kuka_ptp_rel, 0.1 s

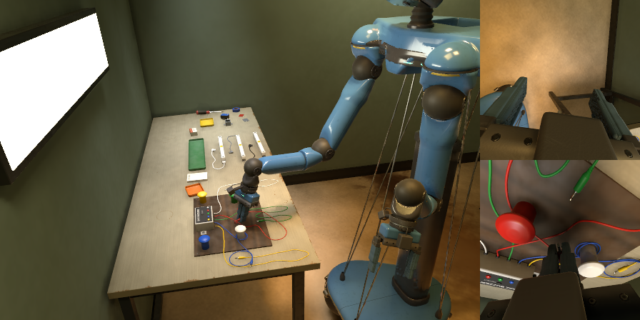R joints -11 26 72 1 -80 157, 652 -103 812, 30 7 -95, -53 84 -10, 7. L joints 40 -9 140 0 -107 37, 339 431 938, 31 26 -91, 93 -27 24, 94. Torso joints 662. Base. Camera 856 1098 1706, -16 -87 -46, -97 22 -7

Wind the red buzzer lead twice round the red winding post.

R: PTP_REL {A1 -1.31, A2 -1.39, A3 4.06, A4 0.07, A5 -2.51, A6 -1.19}
R: GRIP(0.0)
